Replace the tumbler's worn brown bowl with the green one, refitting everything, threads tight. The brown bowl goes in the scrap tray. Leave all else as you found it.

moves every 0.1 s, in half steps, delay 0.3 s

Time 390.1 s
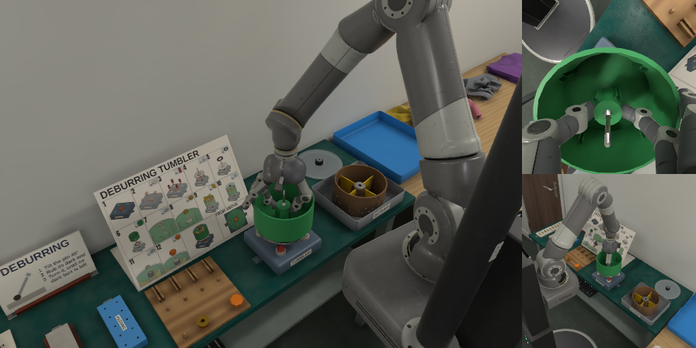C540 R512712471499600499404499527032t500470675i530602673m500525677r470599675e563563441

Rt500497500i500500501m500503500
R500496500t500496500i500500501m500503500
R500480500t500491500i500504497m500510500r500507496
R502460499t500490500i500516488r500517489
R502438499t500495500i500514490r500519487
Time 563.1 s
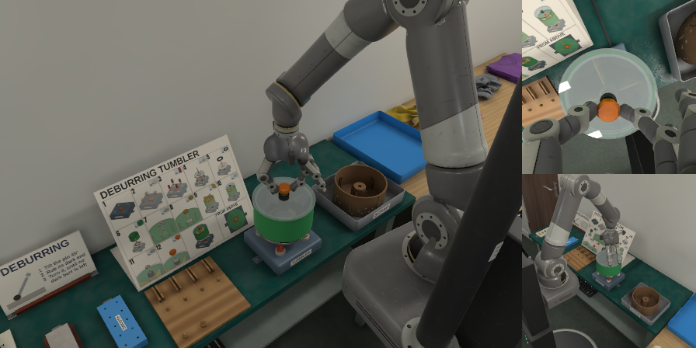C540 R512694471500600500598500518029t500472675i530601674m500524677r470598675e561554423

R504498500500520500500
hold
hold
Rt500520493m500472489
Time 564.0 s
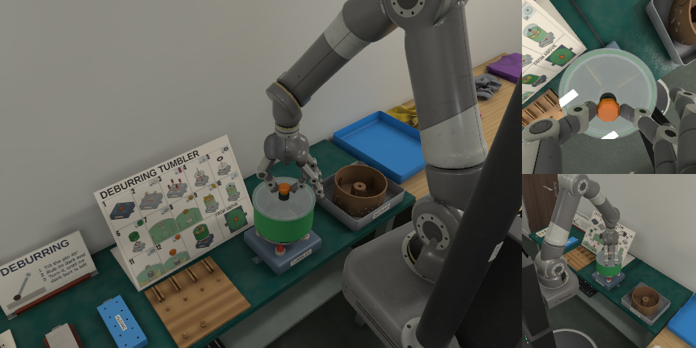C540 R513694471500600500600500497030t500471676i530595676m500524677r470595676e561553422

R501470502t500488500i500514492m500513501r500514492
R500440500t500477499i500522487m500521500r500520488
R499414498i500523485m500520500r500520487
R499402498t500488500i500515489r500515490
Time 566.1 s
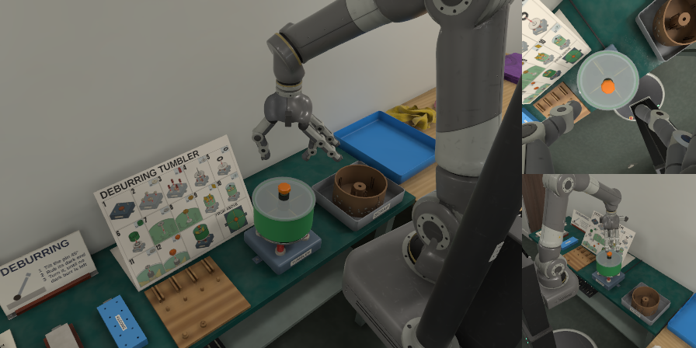C540 R513667471500600500600500496080t500447676i530624657m500550678r470625657e570547407

hold
hold
hold
hold
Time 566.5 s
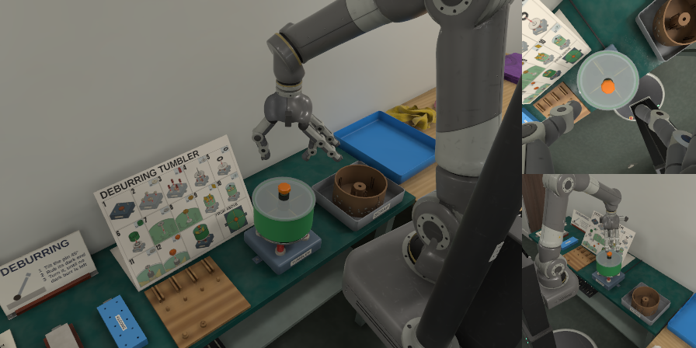C540 R513667471500600500600500496080t500447676i530624657m500550678r470625657e570547407

done
